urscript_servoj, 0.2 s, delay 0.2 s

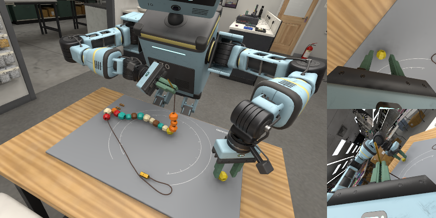R joints 114 25 -91 119 -12 -20 -47, 455 143 201, 28 96 1, 74 -21 -64, 4. L joints 137 56 -112 90 98 -81 63, 555 382 36, -1 1 -100, 53 -85 -1, 45. Torso joints 327. Base. Camera 961 307 475, -78 -29 -56, -42 90 11
servoj([1.9941, 0.4362, -1.5922, 2.0744, -0.2143, -0.3555, -0.8146]) # right
rq_move(247) # right
servoj([2.3851, 0.9782, -1.9500, 1.5631, 1.7087, -1.4156, 1.1056]) # left
rq_move(152) # left
set_torso([0.327])
set_base([0.000, 0.000, 0.0000])

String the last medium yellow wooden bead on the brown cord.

rq_move(255) # right
servoj([2.3477, 0.9739, -1.9510, 1.5553, 1.6910, -1.3828, 1.0818]) # left
rq_move(244) # left
set_base([0.000, 0.000, -0.0005])
